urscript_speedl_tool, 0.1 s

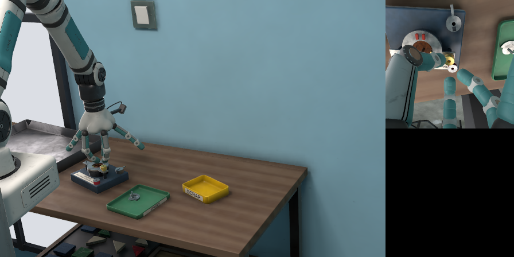R -327 753 1662, 0 100 0, -13 0 -99, 24, tips 0 -22 145, 112 -37 130, 11 15 145, -11 15 145, -111 -36 131. Camera 852, -3 38 92, 100 8 0

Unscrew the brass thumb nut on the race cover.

speedl(in_tool([0.000, 0.000, 0.000, 0.00, 0.00, 0.00]), a=5)
rq_move(219)
set_thumb([0.000, 0.035, -0.026])
set_index([-0.009, 0.014, 0.016])
set_middle([-0.039, -0.041, -0.024])
set_ring([0.040, -0.050, -0.031])
set_little([0.004, 0.009, 0.004])
